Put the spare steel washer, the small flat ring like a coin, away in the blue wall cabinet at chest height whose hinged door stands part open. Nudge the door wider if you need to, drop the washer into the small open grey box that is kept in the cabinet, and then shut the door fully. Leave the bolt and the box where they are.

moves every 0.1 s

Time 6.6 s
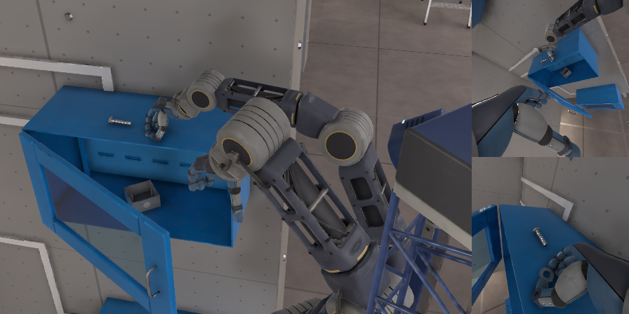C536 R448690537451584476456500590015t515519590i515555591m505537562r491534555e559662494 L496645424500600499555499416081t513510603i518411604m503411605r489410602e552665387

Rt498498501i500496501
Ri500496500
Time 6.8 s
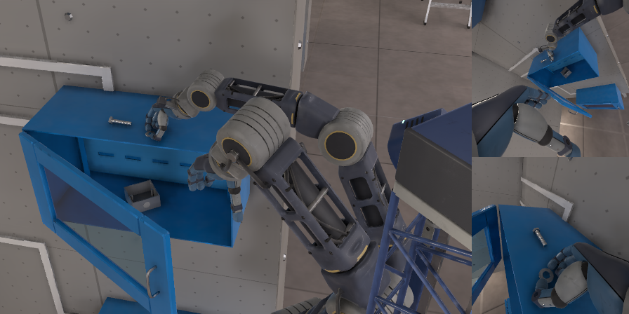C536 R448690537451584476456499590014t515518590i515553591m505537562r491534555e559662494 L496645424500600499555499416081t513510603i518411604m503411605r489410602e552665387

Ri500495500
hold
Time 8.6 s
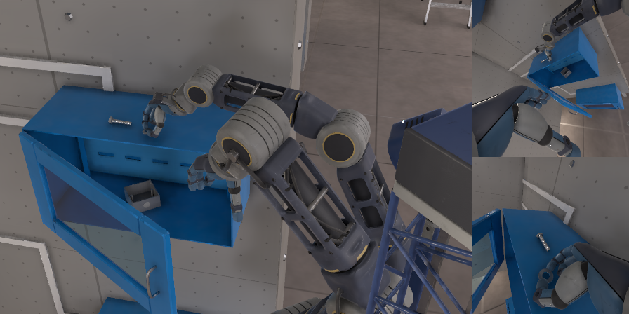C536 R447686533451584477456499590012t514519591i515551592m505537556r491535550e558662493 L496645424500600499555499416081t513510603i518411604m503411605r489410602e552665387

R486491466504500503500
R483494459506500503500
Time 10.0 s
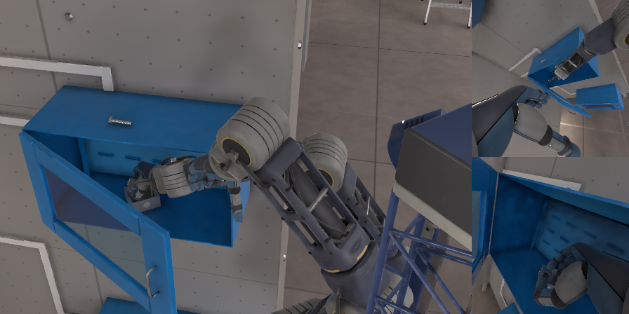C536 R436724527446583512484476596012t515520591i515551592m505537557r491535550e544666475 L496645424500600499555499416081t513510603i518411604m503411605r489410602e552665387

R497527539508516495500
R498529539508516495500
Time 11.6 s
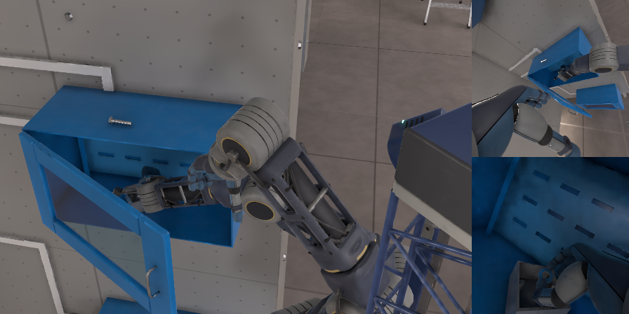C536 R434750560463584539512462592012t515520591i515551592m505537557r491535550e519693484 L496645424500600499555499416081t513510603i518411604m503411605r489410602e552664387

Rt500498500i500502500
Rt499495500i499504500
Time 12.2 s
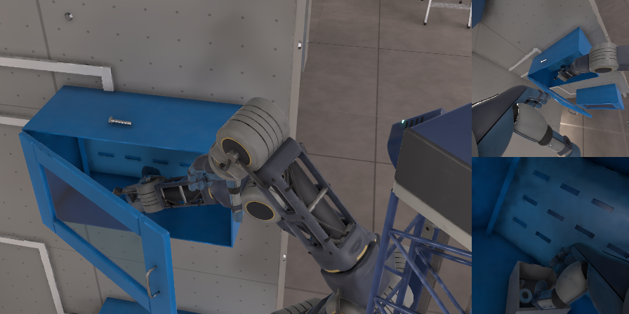C536 R434750560463584539512462592019t515517591i514560592m505536560r491534553e519693484 L496645424500600499555499416081t513510603i518411604m503411605r489410602e552664387

R502495494m500500502r500500502
R503488486499499500500
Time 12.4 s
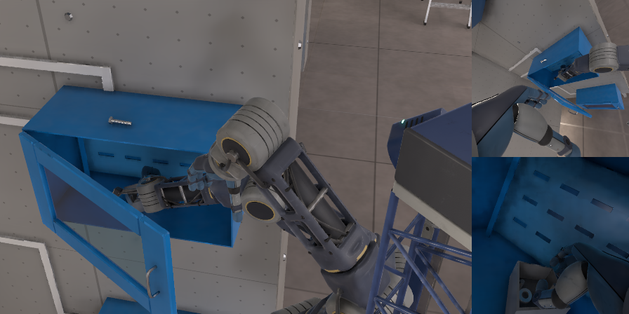C536 R434750560463584539512462592018t514518591i514561591m505536561r491534555e519692484 L496645424500600499555499416081t513510603i518411604m503411605r489410602e552664387

R504480476498497501500m500500501r500500501
R505473466497494502500
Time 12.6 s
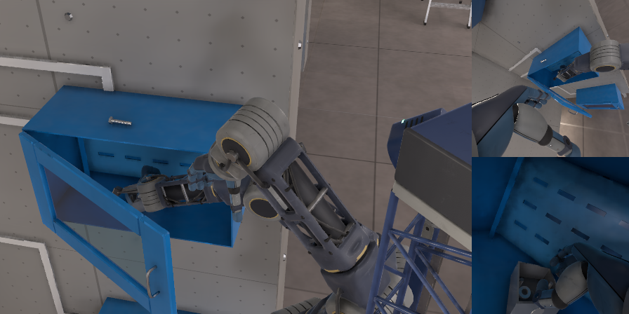C536 R435746555462585537511464593018t514518590i514561591m505536562r491534555e521688481 L496645424500600499555499416081t513510603i518411604m503411605r489410602e552664387

R507468460496490503500t499490502i499512503
R508466457495487504500t499485509i498519512
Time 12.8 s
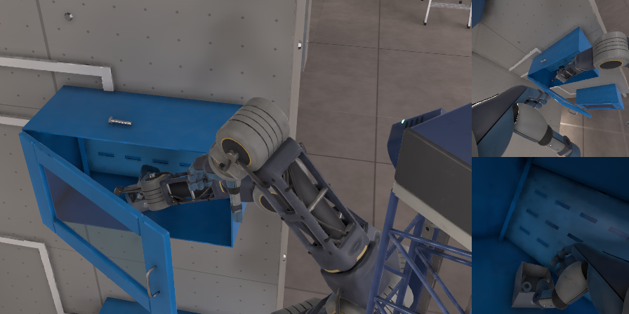C536 R436739546458585532505467594020t514517591i514563592m505536562r491534555e527681477 L496645424500600499555499416081t513510603i518411604m503411605r489410602e552664387

R508466457494486504500t499480513i499525512
R507466457494484503500t500480510
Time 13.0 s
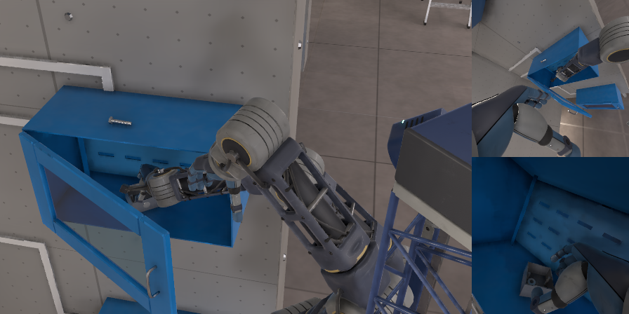C536 R437732537452584524496471596041t513505599i512581603m505536562r491534555e535673475 L496645424500600499555499416081t513510603i518411604m503411605r489410602e552664387

R508466457495484503500t501486505
R508466457496484503500t500493501i501502500
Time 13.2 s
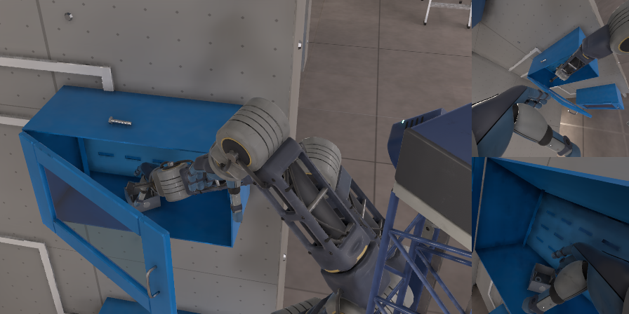C536 R439725527448584514484474595057t513493604i513588604m505536562r491534555e543667473 L496645424500600499555499416081t513510603i518411604m503411605r489410602e552664387

R507465457497484502500t499497500i500501500
R508464458498485502500
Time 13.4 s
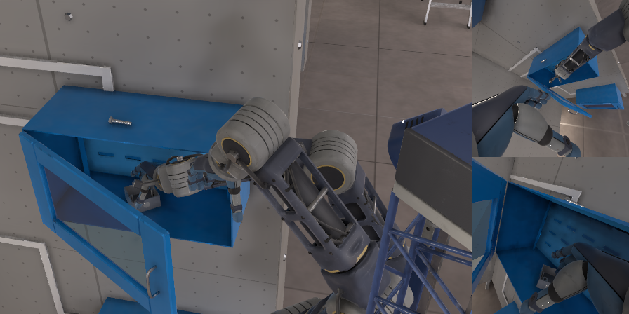C536 R440717517445583506473476593060t513491604i513589604m505536562r491534555e550662473 L496645424500600499555499416081t513510603i518411604m503411605r489410602e552664387

R509463459500485501500t500499500
R509462460503485500500
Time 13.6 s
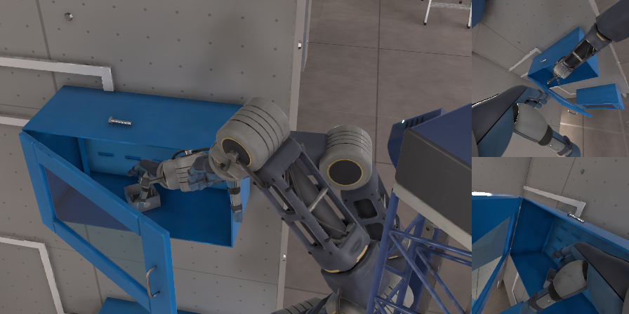C536 R442709508444583500463476590060t512490603i513589604m505536562r491534555e557659472 L496645424500600499555499416081t513510603i518411604m503411605r489410602e552664387

R509460462505486500500
R509459463506487500500
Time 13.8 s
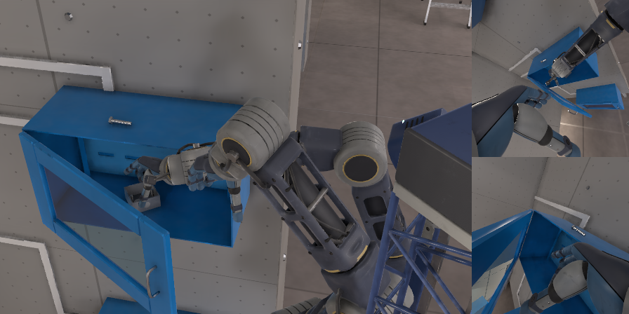C536 R444701500444583497454472584060t513490603i513589604m505536562r491534555e563657471 L496645424500600499555499416081t513510603i518411604m503411605r489410602e552664387

R508458464508487500500
R506457464510487500500
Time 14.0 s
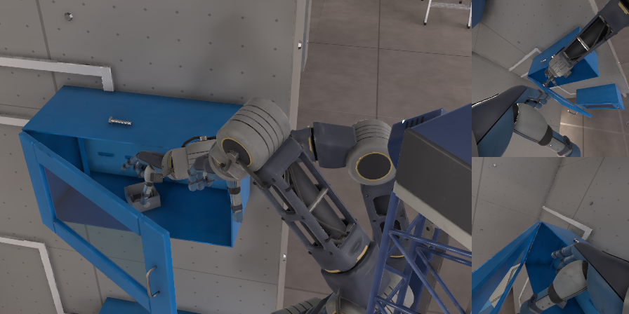C536 R445692492444583496446467578061t513490603i513589604m505536562r491534555e568655470 L496645424500600499555499416081t513510603i518411604m503411605r489410602e552664387

R500461464511487501500
R493467464511486502500
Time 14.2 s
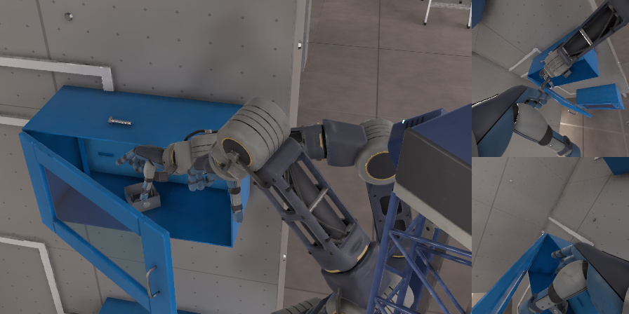C536 R446683485444583498439461569061t513490603i513589604m505536562r491534555e570654469 L496645424500600499555499416081t513510603i518411604m503411605r489410602e552664387

R483476465512486502500
R473486466512486503500
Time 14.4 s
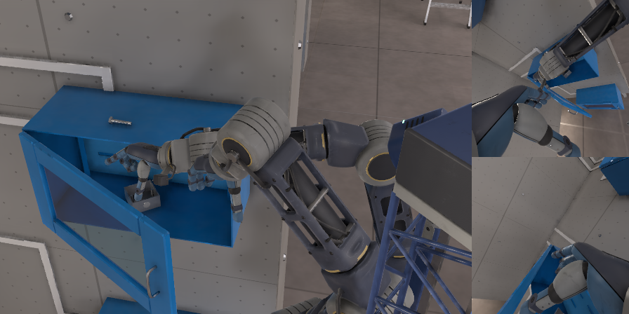C536 R442677477443582499433454558061t513490603i513589604m505536562r491534555e569655469 L496645424500600499555499416081t513510603i518411604m503411605r489410602e552664387

R467500467511487502500
R467512469510490501500
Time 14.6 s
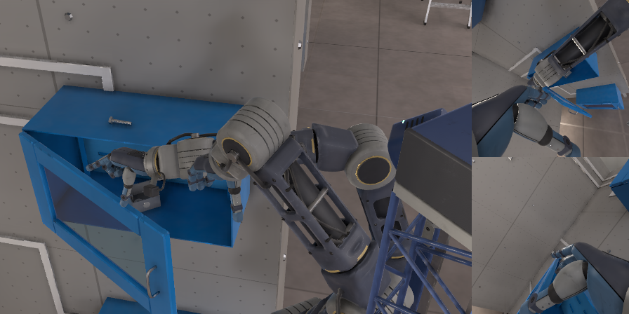C536 R435677470442581500428449547061t513490603i513589604m505536562r491534555e563657468 L496645424500600499555499416081t513510603i518411604m503411605r489410602e552664387

R474519476508494500500
R487521487506498498500
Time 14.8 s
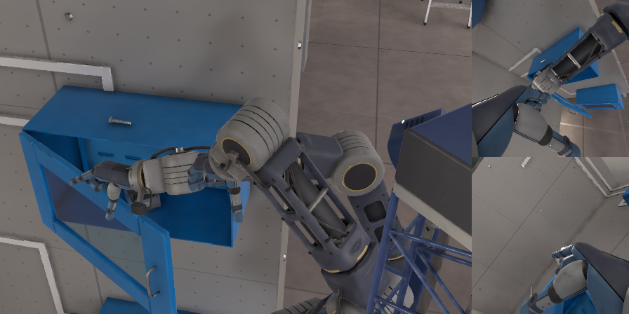C536 R429681464442582503426446540061t513490603i513589604m505536562r491534555e556659466 L496645424500600499555499416081t513510603i518411604m503411605r489410602e552664387

R499519499504500498500
R508515508
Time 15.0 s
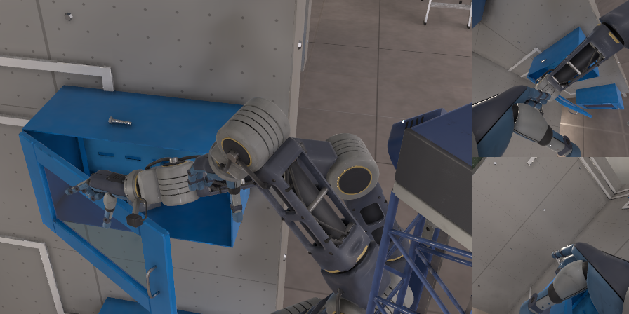C536 R428686464444582506425446538061t513490603i513589604m505536562r491534555e555660465 L496645424500600499555499416081t513510603i518411604m503411605r489410602e552664387

R510508509
R507503505
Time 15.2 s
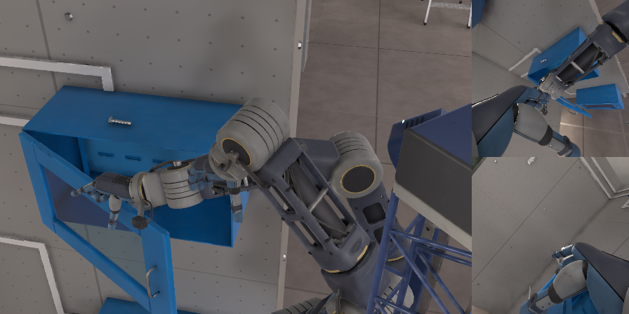C536 R430688466444582506425446538061t513490603i513589604m505536562r491534555e557659465 L496645424500600499555499416081t513510603i518411604m503411605r489410602e552664387

hold
R501499499
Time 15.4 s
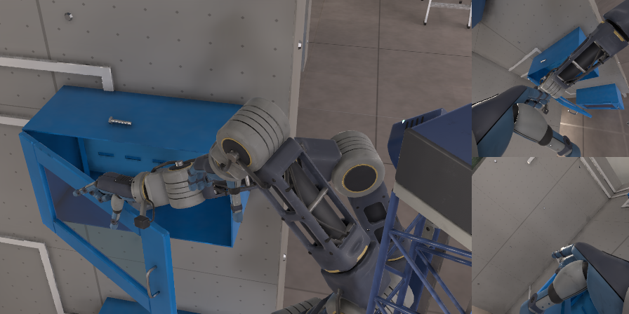C536 R430688466444582506425446538061t513490603i513589604m505536562r491534555e558659466 L496645424500600499555499416081t513510603i518411604m503411605r489410602e552664387

hold
R504499503501500499500
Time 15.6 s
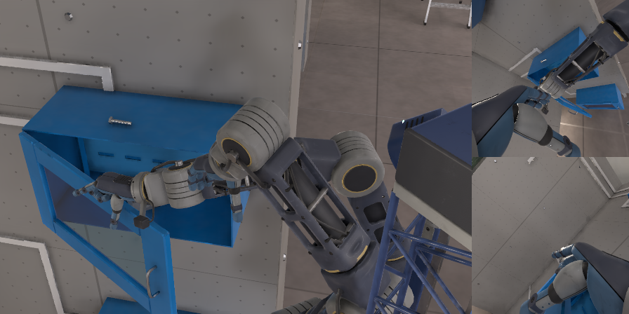C536 R430688467444582506425446538061t513490603i513589604m505536562r491534555e558659466 L496645424500600499555499416081t513510603i518411604m503411605r489410602e552664387

R509499509
R513499513
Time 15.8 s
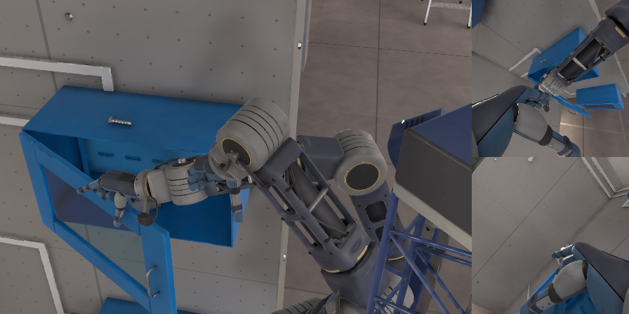C536 R432688469444583506425446538061t513490603i513589604m505536562r491534555e559658466 L496645424500600499555499416081t513510603i518411604m503411605r489410602e552664387

R516499515500499500500
R518499518500499499500
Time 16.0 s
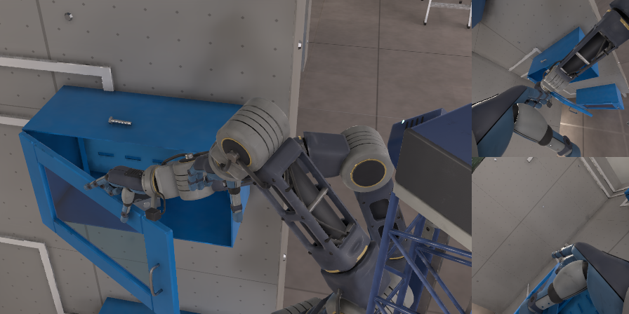C536 R436688473444583506424447537060t513490603i513589604m505536562r491534555e562657467 L496645424500600499555499416081t513510603i518411604m503411605r489410602e552664387

R519499521501500499500
R521499525502502499500
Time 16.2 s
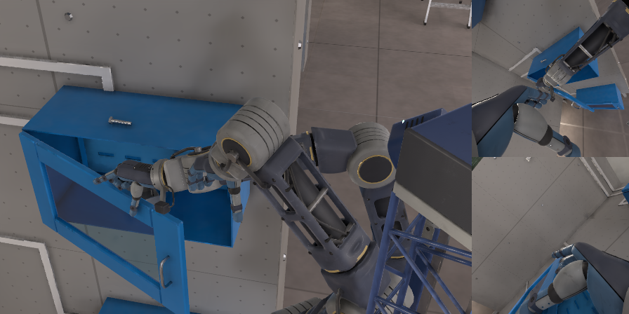C536 R440688478445583507424447537060t513490603i513589604m505536562r491534555e566656468 L496645424500600499555499416081t513510603i518411604m503411605r489410602e552664387

R525499530503504498500
R527499535504506498500
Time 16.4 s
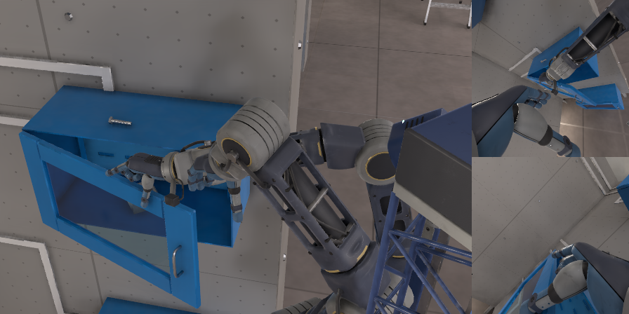C536 R445688485447584511425447538060t513490603i513589604m505536562r491534555e570654469 L496645424500600499555499416081t513510603i518411604m503411605r489410602e552664387

R526499538505508497500
R524499540505510497500
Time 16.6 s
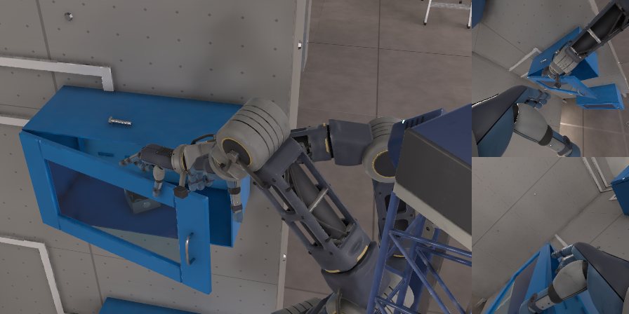C536 R450688494449584518426447541060t513490603i513589604m505536562r491534555e574653470 L496645424500600499555499416081t513510603i518411604m503411605r489410602e552664387

R522499540505510497500
R519499539506508498500
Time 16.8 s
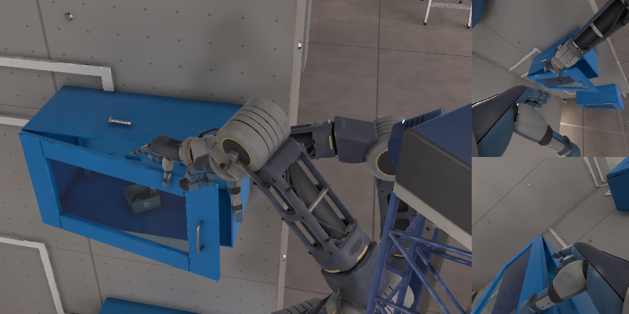C536 R455688503452584524428447544060t513490603i513589604m505536562r491534555e576653471 L496645424500600499555499416081t513510603i518411604m503411605r489410602e552664387

R516498537506507498500
R513499532504505498500
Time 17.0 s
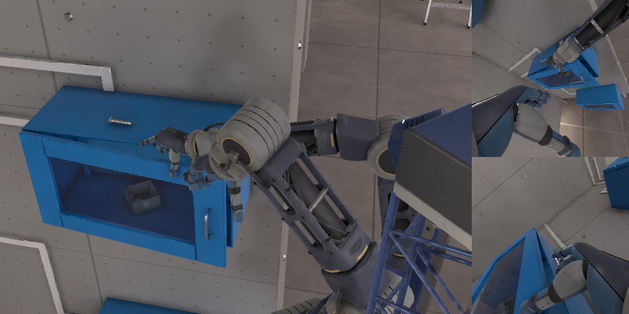C536 R458688511455584530429446546060t513490603i513589604m505536562r491534555e578653471 L496645424500600499555499416081t513510603i518411604m503411605r489410602e552664387

R510499526503502499500
R507499520
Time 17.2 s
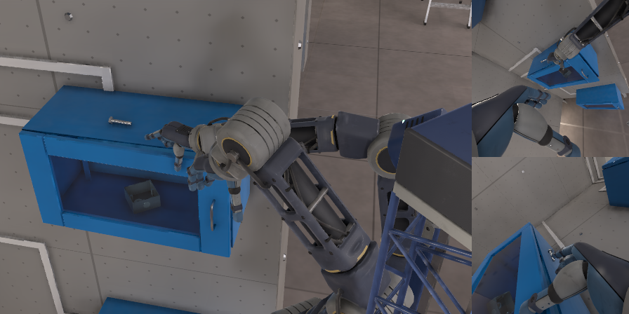C536 R459688517455584532430445545060t513490603i513589604m505536562r491534555e578653472 L496645424500600499555499416081t513510603i518411604m503411605r489410602e552664387

R505499515502500500500
R504499509
